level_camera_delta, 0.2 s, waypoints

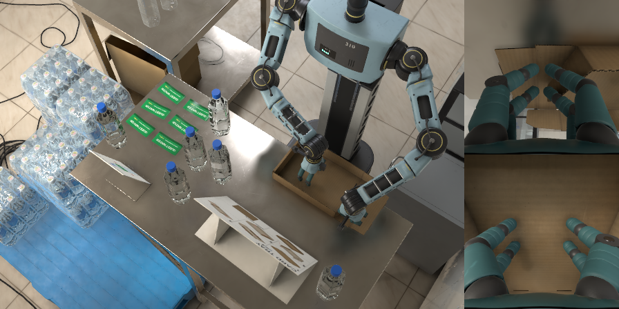R 213 1823 878, 0 100 0, 60 0 80, 64, tips 19 -40 131, 19 40 131, -19 40 131, -19 -40 131. L 349 1792 693, 15 97 18, -79 1 61, 6, tips 19 12 131, 19 -11 131, -19 -11 131, -19 10 131. Base. Camera 1840, -4 88 47, 100 5 0

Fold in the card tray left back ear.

R500510500500500500501t500500500i500501500m500499501r500499500 L487501553502500500499t500500500i500500500m500500500r500501501 B500500500
